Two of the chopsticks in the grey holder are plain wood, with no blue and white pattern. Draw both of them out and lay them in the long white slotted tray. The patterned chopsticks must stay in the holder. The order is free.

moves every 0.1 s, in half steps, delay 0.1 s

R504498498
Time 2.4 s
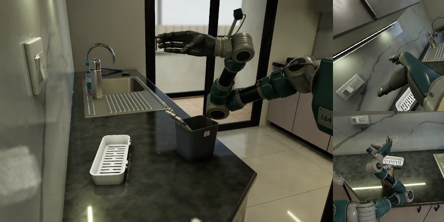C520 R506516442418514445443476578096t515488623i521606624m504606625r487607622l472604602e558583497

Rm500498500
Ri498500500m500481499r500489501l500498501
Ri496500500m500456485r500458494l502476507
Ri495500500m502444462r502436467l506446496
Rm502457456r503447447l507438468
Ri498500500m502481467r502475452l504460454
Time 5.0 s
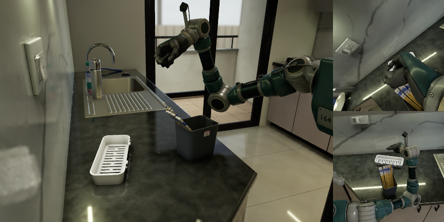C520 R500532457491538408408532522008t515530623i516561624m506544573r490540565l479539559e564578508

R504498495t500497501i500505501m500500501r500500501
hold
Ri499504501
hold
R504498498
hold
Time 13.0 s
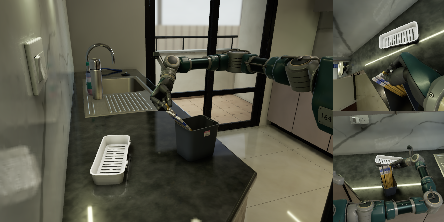C520 R501572460537530412422562489000t515534625i517552626m506544569r490540561l479539556e583542532

R501494498
R503498500
hold
R495482493503502500500t503513496i501496498m500500498r500501498l500501498
R480454486507508504500t503514496i501495498m500500497
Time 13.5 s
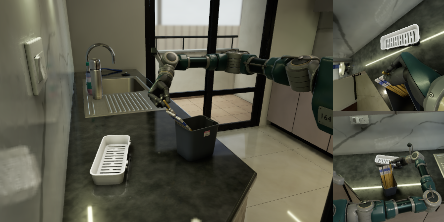C520 R500570460537530412423562489000t515534625i517552626m506544567r490541560l479540554e582543531

R468428482513514503500i501495497r500501498l500501498
R465416479518518500500t502512496i501495497m500501498r500501498l500501498
R467406480524520494500i501494497m500501498
R471396481529520490500i501495497e431482458
R473404480532516490500
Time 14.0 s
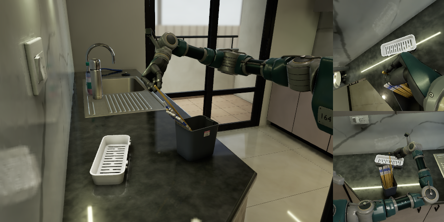C520 R491552456527541413423563506000t515535625i517552626m506545564r490542557l478542551e573543526

R472426474535506492500
R470464467537492497500
R469498462538476501500
R470524457539466503500
R472534456539462503500
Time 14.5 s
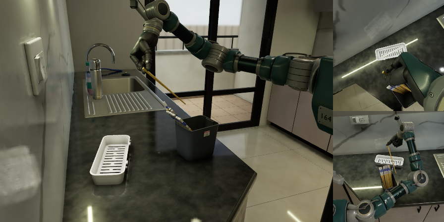C520 R483539449529565430425561526000t515535624i517552626m506545563r490542556l478542551e553535509

R472538456537462505500
R471540453536462504500
R471548453536464504500
R470564452533468504500e470496433
R468580450527472505500e473504439
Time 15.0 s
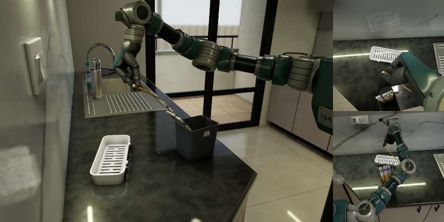C520 R475550439544584468415551517000t515535624i517552626m506545563r490542556l478542551e541531490

R468590450525476505500e473518436
R467598449523476503500e476526431
R467602449523476503500
R467600449523478503500
R470600452523478503500
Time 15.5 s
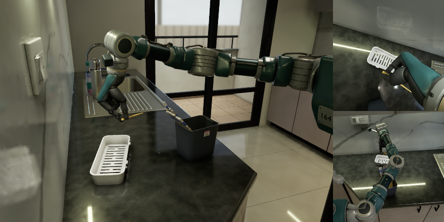C520 R466574427546589500411545507000t515535624i517552626m506545563r490542556l478542551e535535472

R476594460520482504500
R486582476515486504500t503512496r499501499
R496556489507490504500
R501526498503496503500
hold
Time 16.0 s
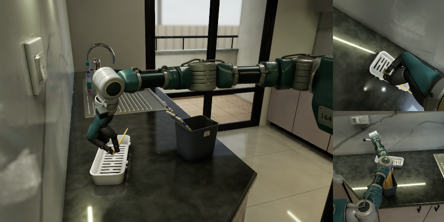C520 R461596420542588520410543501000t516535624i517552626m506545563r490543556l478542551e533543456

R504498498
hold
hold
hold
hold
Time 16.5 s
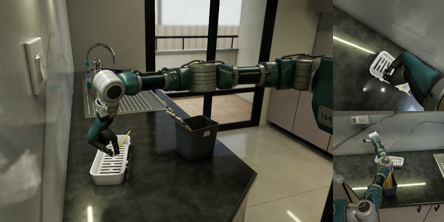C520 R460598420542589521409542500000t517535624i517552626m506545563r490543556l478542551e533544456

hold
R505506491494484501500
R503518487492470501500
R503532490493476502500
R504538495496488502500
R504544498
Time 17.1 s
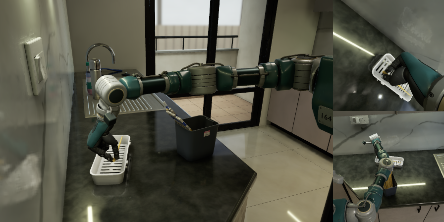C520 R460603418538590523410542485000t517535624i517552626m506545563r490543556l478542551e533546458

R504542498
R504540498
R504534498
R503528500
R503518500t501509498i501497499
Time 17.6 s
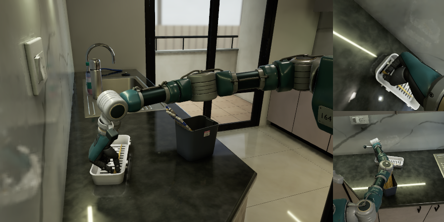C520 R460613418538590523411542484000t517535624i517552626m506545563r490543556l478542551e534552457

R504508498t500503499i500499500
Rt500499500i500501500
Rt500499500
Rt500498500i500502501
Rt500499500i499504501
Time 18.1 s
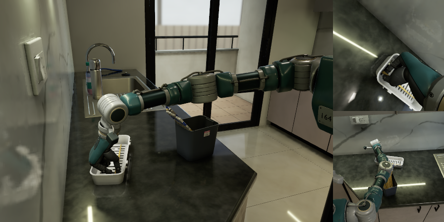C520 R460615418537590523410541484001t517533625i517552626m506545563r490543556l478542551e534553457

Rt500496499i499509501m500500502r500499501l500499501
Rt499495499i498511500m500499505r500499502l500500503
Rt498498500i499507499m500499507r500498506l500499504
Rt498501500i499503499m500499503r500499504l501497504
Rt499504500m500498504r500499507l501498505
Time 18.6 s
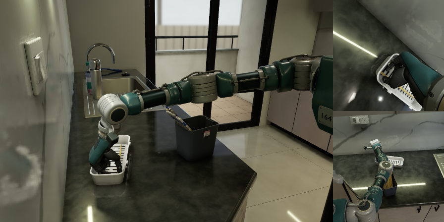C520 R460615418537590523410541484009t516528624i516561626m506544568r490542558l478541553e534553457

Rt500504500m500499504r500499505l501500503
Rm500500505l500501503
Rm500500502l500500502
Rm500501502r500500501
R504494501
R504470501l501500500e496480502
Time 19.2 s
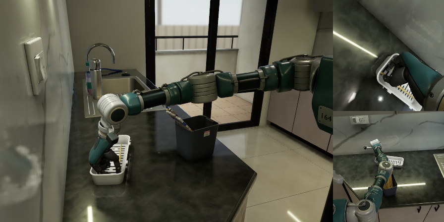C520 R460615418537590523410541484004t515533624i515561625m506543573r490540566l478539559e534553457

R505442504
R508426509496502499500
R516428518490506497500
R524436533481514492500
R533440545472520490500
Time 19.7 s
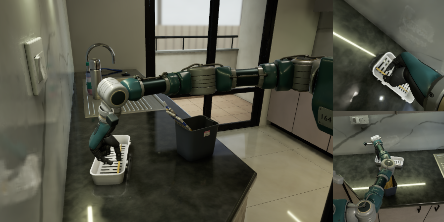C520 R461602420539590519411542484005t515533624i515561625m506544574r490540566l479540559e534547463

R542446556465524489500
R548448561461526488500
R549448564459528487500
R549450564459528484500
R550452562459528484500e551502592
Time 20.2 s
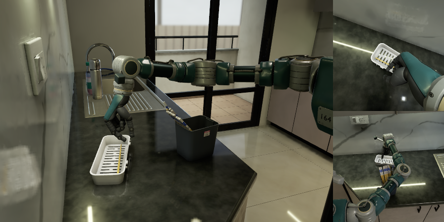C520 R470589432547587486412546489005t515533624i515561625m506544574r490540566l479540559e541547489

R550452562457528486500e560502591
R550450562457528486500e563506583
R550452562457528486500
R551454560457528486500
R552454559459528487500
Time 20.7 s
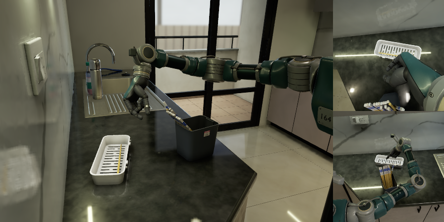C520 R482576447548567444416554492005t515533624i515561625m506544574r490540566l479540559e557548513

R550460552462526487500
R548470542466524488500
R543494520474516491500
R537514499484510494500
R523518491493504496500
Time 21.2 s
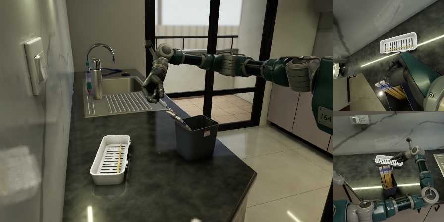C520 R495565460537536414421561492005t515533624i515561625m506544574r490540566l479540559e577545529

hold
hold
hold
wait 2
R503500500
hold
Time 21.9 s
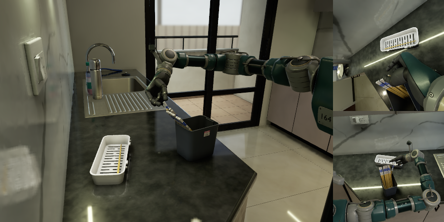C520 R497568459536532412422562491005t515533624i515561625m506544574r490540566l479540559e580544530

hold
hold
R507514501
R513530506
R519536508
R521530507
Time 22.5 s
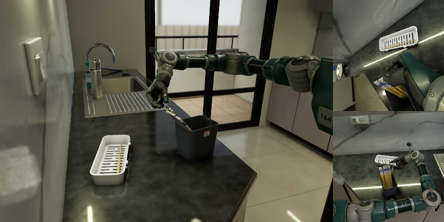C520 R498571460536532412422562491005t515533624i515561625m506544574r490540566l479540559e581544531

R520522504
R517518501
R514510496
R510504490
R509498486
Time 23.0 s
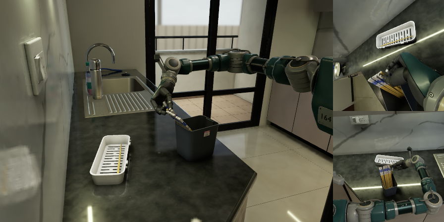C520 R502577462536532412422562491005t515533624i515561625m506544574r490540566l479540559e585542533

R509498486
R506498489
hold
hold
Rt499503500i500497500
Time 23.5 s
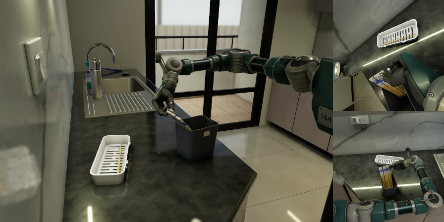C520 R503577459536532412422562491005t515533624i515561625m506544574r490540566l479540559e585542533

Rt500505500i501495500
hold
Rt500501500i501495500
Rt500499500i500495500
Ri500495500
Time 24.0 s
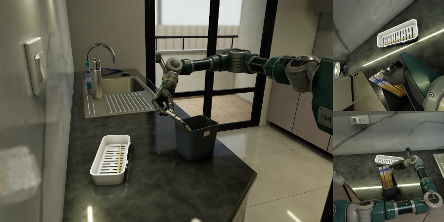C520 R503577459536532412422562491000t515536625i516556626m506544574r490540566l479540559e585542533

Rt500505499i500497499m500500499
Rt501509498i501496498m500500497r500500497l500500498
R501496498
R495490496t501509498i501494498m500500497r500500497l500500497
R489480494t500507498i501493498m500500497r500500497
